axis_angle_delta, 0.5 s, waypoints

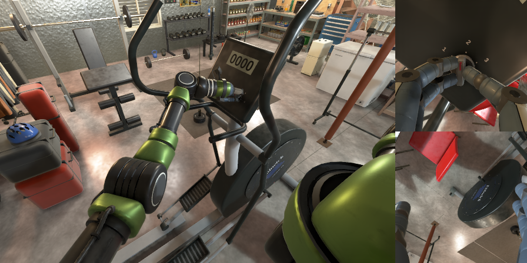R 96 -877 1580, 1 -6 -100, 62 78 -4, 126, tips 0 -75 146, 12 74 147, -12 74 147. L 591 -488 1426, 20 -81 -56, -75 -49 44, 3, tips 0 10 144, 12 -11 146, -12 -10 145. Camera 106 -48 1799, 66 -36 -66, -49 -87 0

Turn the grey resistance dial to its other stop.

right position: 0.0 0.0 0.0; rotation: -0.90 -0.33 0.29 0.1
left position: 0.1 0.1 -0.2; rotation: 0.12 -0.90 -0.42 44.1; gripper: 0.0; thumb: 0.0 -2.7 -1.6; index: 0.0 2.4 -1.2; middle: 0.0 2.3 -1.1
